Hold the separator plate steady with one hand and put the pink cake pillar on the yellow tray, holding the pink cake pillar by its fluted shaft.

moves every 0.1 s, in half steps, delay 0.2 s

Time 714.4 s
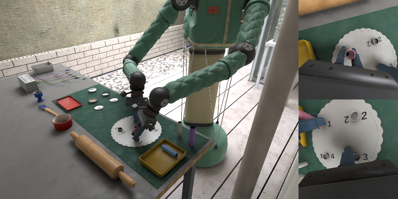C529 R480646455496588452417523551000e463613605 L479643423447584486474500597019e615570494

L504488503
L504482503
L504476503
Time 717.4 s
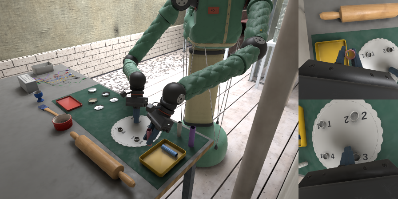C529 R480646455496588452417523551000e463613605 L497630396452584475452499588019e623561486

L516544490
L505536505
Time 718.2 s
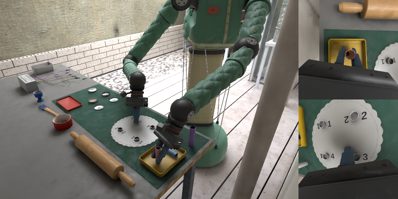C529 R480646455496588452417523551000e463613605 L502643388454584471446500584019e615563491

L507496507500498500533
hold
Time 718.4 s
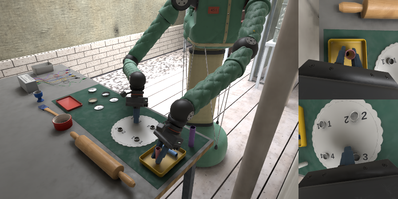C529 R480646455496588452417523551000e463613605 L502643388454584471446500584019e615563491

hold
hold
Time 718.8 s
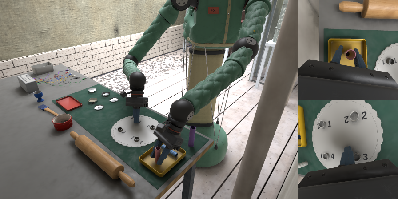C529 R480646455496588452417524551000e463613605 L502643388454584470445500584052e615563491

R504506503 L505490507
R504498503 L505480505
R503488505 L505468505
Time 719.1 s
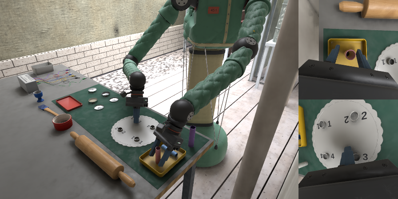C529 R480646455496588452417524551000e463613605 L502643388454584470445500584052e615563491

R505468509 L507444505
R504444513e489490490 L505422507
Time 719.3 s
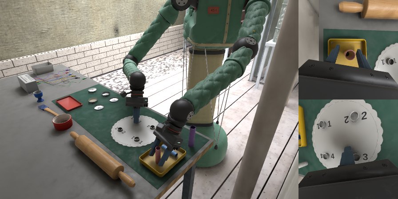C529 R480646455496588452417523551000e463613605 L502642388455584470445500584052e617562490

R505422521e485484494 L500400512
R504416527e480480497 L491394523
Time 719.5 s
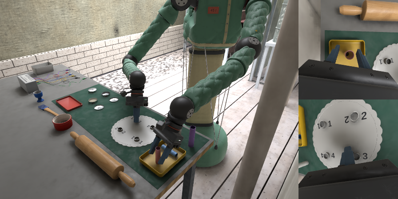C529 R480643455496588453417523551000e461612605 L502636388455584470445500584052e622560486

R502424529e480480497 L483404530
R502438525 L479422535
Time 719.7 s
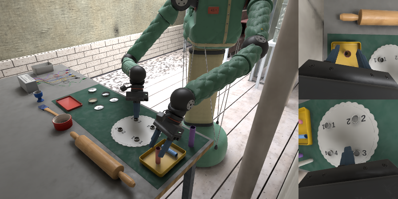C529 R480635458496588453417523551000e459609606 L502626389455584470445500584052e627557483

R502456516 L484448528
R504474511 L491468519
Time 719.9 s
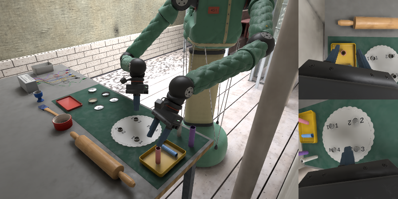C529 R480627461496588453417523551000e457607607 L500617392455584470445500584052e629554481

R503486507 L499484510
hold
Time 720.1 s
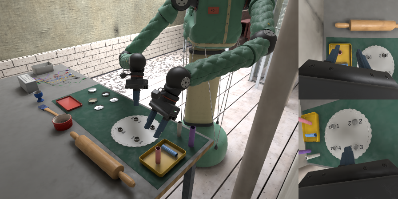C529 R480624462496588453417523551000e455606607 L498613395455584470445500584052e629553481

hold
R504496503
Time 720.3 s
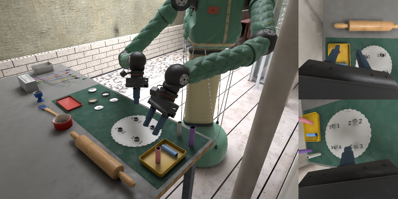C529 R480623462496588453417523551000e455606607 L497612395455584470445500584052e630552480

hold
R502496502
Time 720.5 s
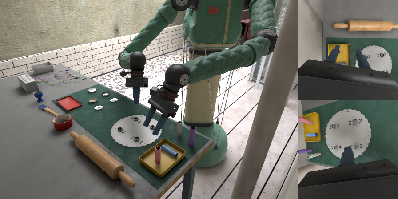C529 R481623462496588453417523551000e455606608 L497611395454584470445500584052e630552480

hold
hold
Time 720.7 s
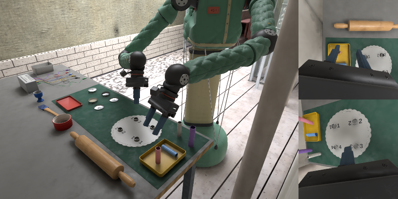C529 R481623462496588453417523551000e455606608 L497611395454584470445500584052e630552480

hold
hold
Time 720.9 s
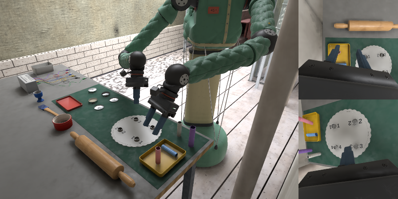C529 R480623462496588453417523551000e455606608 L497612395454584470445500584052e630552480

hold
hold
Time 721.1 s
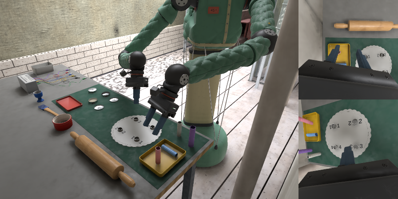C529 R480623462496588453417523551000e455606608 L497612395454584470445500584052e630552480

done
